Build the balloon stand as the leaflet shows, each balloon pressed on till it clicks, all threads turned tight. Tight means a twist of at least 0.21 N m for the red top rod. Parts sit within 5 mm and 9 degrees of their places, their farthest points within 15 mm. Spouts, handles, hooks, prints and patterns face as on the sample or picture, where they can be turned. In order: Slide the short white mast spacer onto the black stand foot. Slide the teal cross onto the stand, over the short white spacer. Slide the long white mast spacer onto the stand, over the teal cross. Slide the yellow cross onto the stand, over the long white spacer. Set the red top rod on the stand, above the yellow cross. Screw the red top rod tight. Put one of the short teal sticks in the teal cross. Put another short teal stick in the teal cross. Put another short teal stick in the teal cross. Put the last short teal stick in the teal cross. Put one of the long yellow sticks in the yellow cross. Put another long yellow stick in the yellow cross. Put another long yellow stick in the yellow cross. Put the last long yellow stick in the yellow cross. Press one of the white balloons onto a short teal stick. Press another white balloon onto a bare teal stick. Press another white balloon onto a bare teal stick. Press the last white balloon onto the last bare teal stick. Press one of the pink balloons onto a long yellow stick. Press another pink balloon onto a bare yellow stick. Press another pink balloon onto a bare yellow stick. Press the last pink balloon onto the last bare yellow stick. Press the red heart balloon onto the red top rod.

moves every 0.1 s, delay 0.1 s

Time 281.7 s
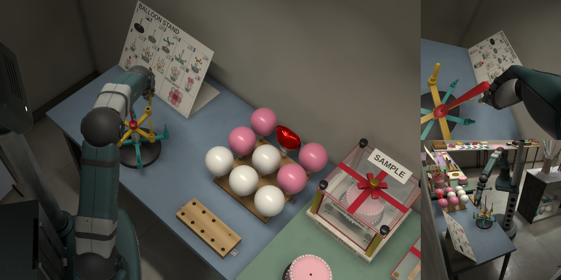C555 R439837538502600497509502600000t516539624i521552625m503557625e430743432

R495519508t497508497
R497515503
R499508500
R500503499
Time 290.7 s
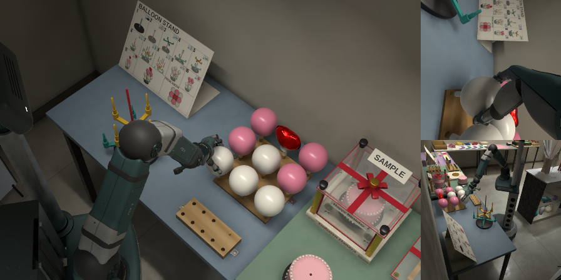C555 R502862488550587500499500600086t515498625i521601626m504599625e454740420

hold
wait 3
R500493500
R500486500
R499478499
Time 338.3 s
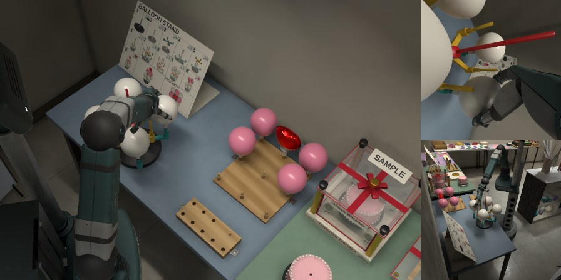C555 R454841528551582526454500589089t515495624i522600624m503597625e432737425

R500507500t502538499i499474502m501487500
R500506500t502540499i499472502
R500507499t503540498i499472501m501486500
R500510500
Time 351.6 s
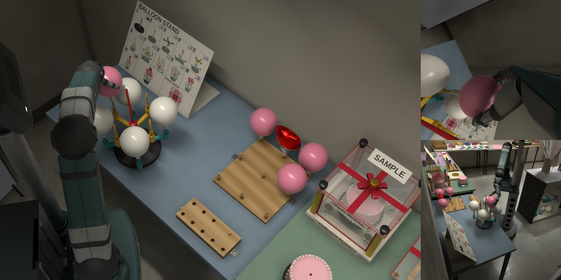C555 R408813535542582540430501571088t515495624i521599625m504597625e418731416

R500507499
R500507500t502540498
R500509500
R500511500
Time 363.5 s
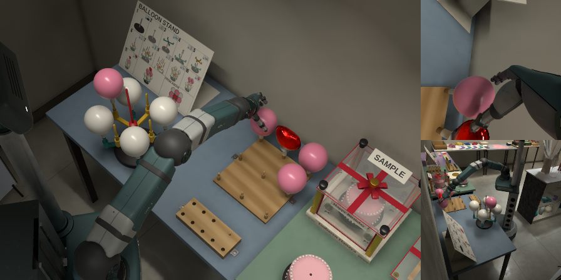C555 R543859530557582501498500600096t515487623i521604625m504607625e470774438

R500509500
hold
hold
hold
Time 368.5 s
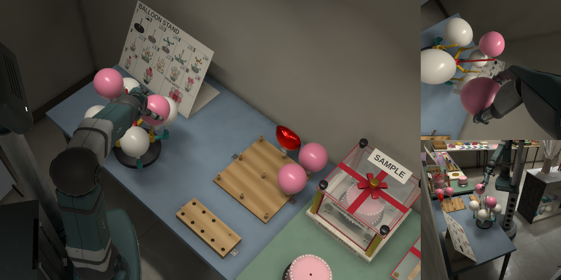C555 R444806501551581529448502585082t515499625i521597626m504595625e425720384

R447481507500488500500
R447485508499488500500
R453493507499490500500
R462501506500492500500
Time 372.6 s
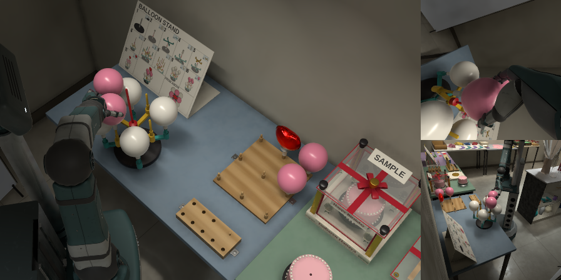C555 R413816506543580543429500571088t504497623i519600625m502600624e421722394

R500510497
R499506495497500500500
R499502495
R500500495
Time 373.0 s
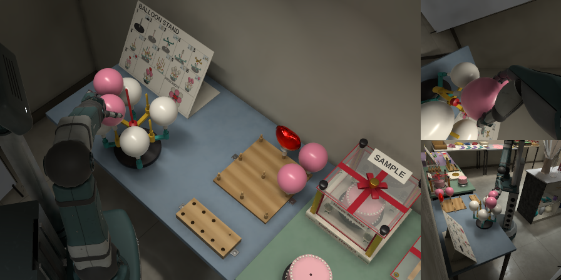C555 R412816504543580542429501570088t508497624i520600625m503599625e421721392

R500501497
Rt504538499
hold
R501502500t502539498
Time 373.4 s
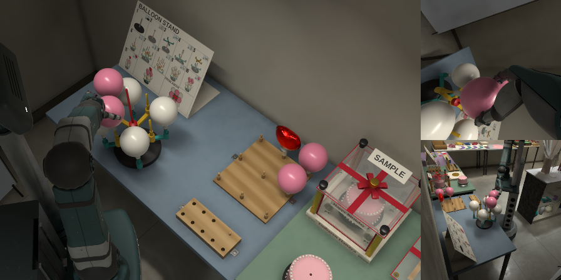C555 R412815504542581541429501570088t511497624i520600625m504599625e421721391

Rt501529501i500482503m500488501
R501501499t500510501i500494501m500496500
Rt500499500i500501500m500501500
R501500500t500497500i500503500m500503500
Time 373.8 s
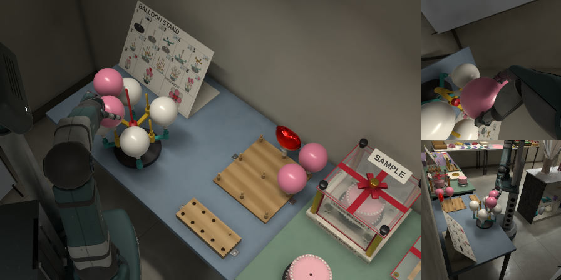C555 R412815504542581541429501570090t511495624i520602625m503600624e421721391

R501498500t500495500i500504499m500505500
R501495500t503493499i501503499m501507500
R500490500500500500500m501505500
R500483500t503498500m500502501
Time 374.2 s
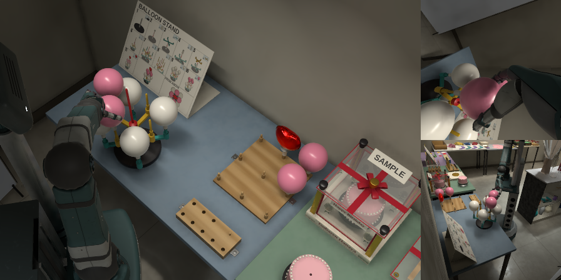C555 R412813504543581541429502570096t513488623i521606624m504607625e421721390

R500478500
R500481499t502500500
R500487499m500499500
R500494500
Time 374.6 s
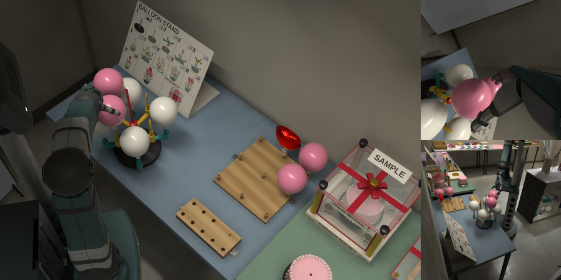C555 R412805503542581541429502570096t515487623i521606624m504607625e422720386

hold
hold
hold
hold
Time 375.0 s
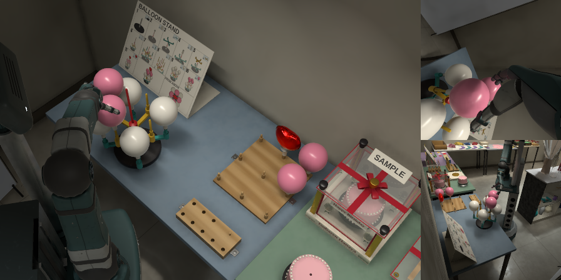C555 R412805504542581541429502570096t515487623i521606624m504606625e422720386

hold
hold
hold
R501493500
R502486499
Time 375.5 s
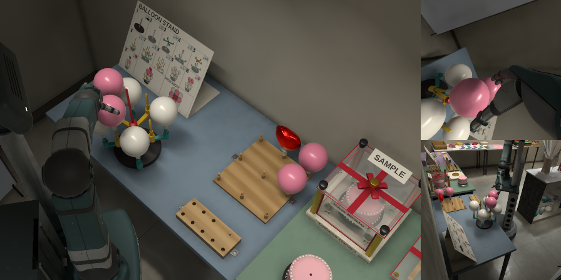C555 R412805504543581541429502570096t515487623i521606624m504606625e422720385

R508481498500501500500
R515480497500503500500
R527487494500506500500
R539495492500508500500
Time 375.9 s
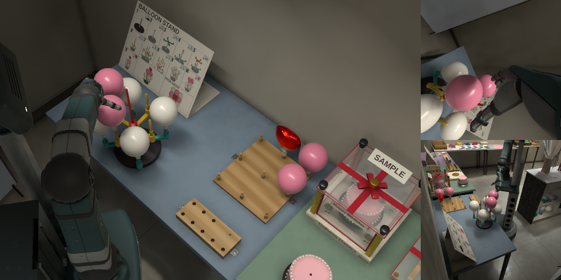C555 R417797503544581539431502573096t515487623i521606624m504606625e423720380

R548504490501510500500
R553511490501512499500
R555515489500512499500
R555517489500512499500
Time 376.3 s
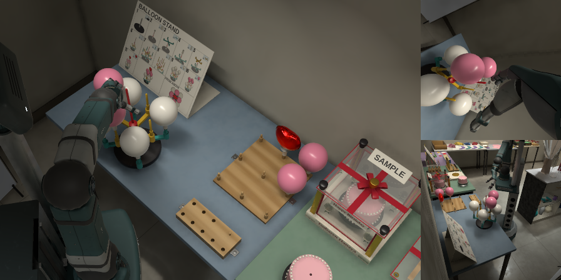C555 R437800498550580533443501582096t515487623i521606624m504606625e424719378

R555518489501512499500
R556518489501512499500
R556518488500512499500
R556518488500512499500
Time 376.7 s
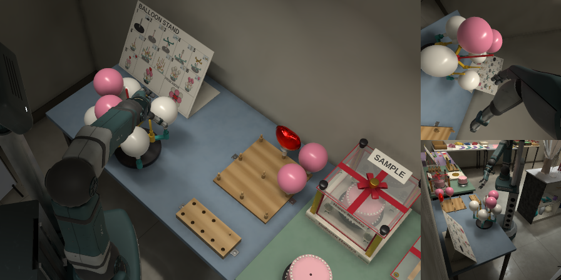C555 R459807493555580524459501591096t515487623i521606624m504606625e426720382

R556518488500512499500
R557518488500512499500
R556518488501512499500
R556518488501512499500
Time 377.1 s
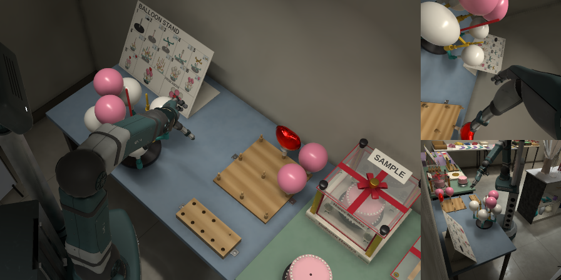C555 R482815488559579514476501597096t515487623i521606624m504606625e431721389

R556517488500511499500
R556518488500510498500
R556518488500510498500
R556518488500510499500
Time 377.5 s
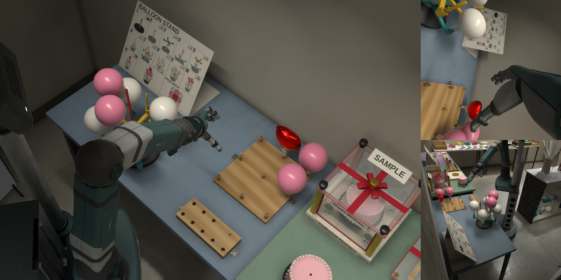C555 R505822483562578505491501600096t515487623i521606624m504606625e440724396

R556518488501510499500
R555518488501509499500
R555517488500509499500
R555518488500508499500
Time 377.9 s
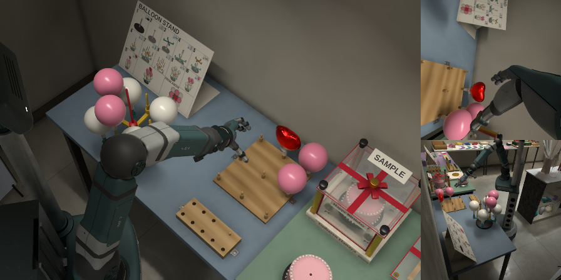C555 R528830479562578496506500600096t515487623i521606624m504606625e452730403

R554520488500508498500
R553522488500507498500
R549526489500507499500
R543531490500506499500
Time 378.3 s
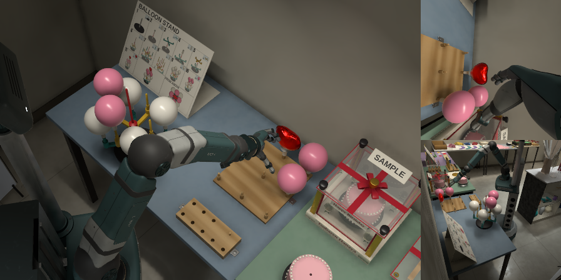C555 R550838473563577489517501599096t515487623i521606624m504606625e466739408

R532534493500504499500
R520536496500502499500
R509534498
R503529499
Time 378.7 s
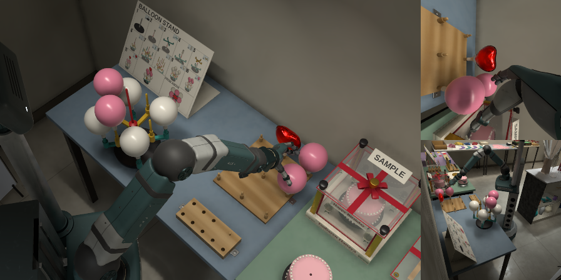C555 R562853471562577485522501597096t515487623i521606624m504606625e476750412

R501523500
R500517500
R499510500
hold
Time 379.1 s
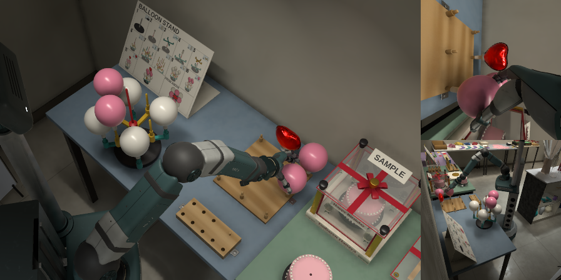C555 R563862471562577485522501597096t515487623i521606624m504606625e479754414

R500500500
hold
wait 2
R500499500501500500500t500508502i500490502m500495500
R500498500
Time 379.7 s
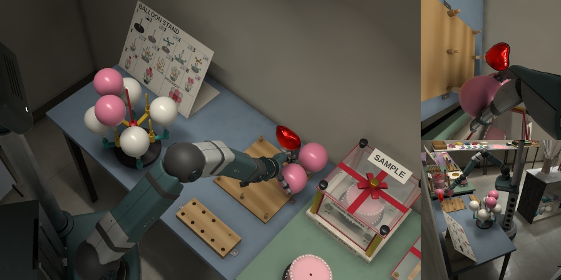C555 R563862471563577485522500597096t515488623i521606624m504606625e479754414

Rt500507501i500492501m500495500
R500499500500500500500t500501501i500499501m500495500
R501500500m500495500
Rm500495500
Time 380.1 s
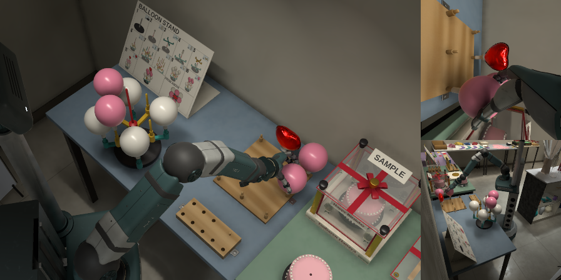C555 R563862471563577486523500597094t515491624i521602625m504599625e478754414

Ri500499500m500499500
Rt500505501i500497500
Rt500510502i500495501m500499500
Rt500513503i500492502m500496500
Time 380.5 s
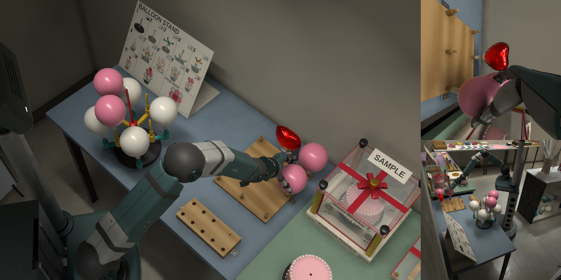C555 R563862471563577486523500597090t516494625i521600625m504597625e479754414

Rt500511502
Rt500511502i500491501m500495500
hold
hold
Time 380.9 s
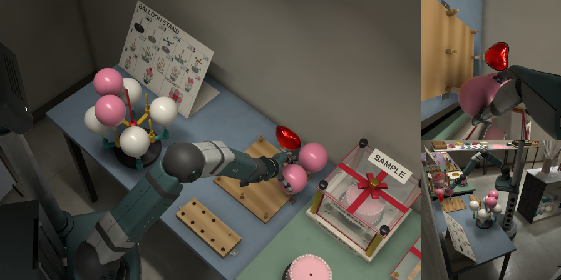C555 R563862471563577486523500597087t515495625i521599626m504596625e479754414

hold
R500493500
R500486500
R499477500
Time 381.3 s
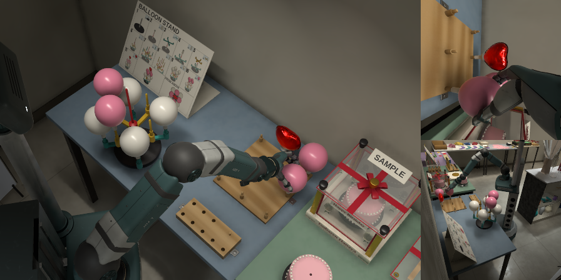C555 R563859471563577486523500597085t515496625i521598626m504595625e478752413

R496471501
R489466505500498500500
R480465510500497500500t501509501i499493501m500497500
R470466516500495500500
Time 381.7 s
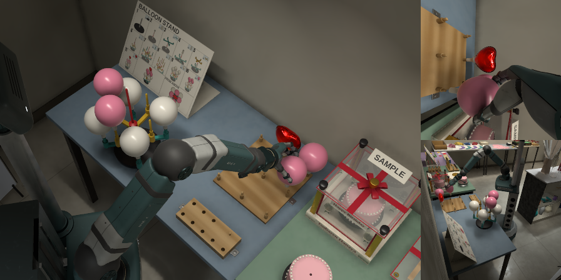C555 R558845473563577488520499598082t515498626i521597626m504594625e470744410

R462470520500493500500
R457474523500492500500i500492501
R455478524500492500500
R453480525501491500500
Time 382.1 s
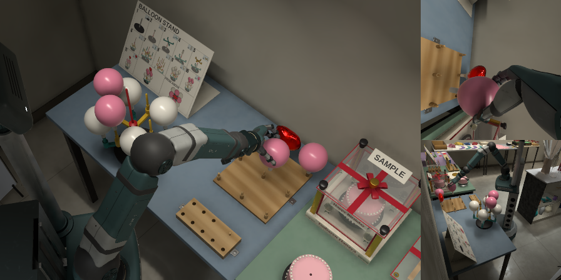C555 R541834483564576495509499600081t516498626i521596626m504594625e459735408

R453481526500491500500
R452481526500490500500
R452482526500490500500
R452481526501491501500
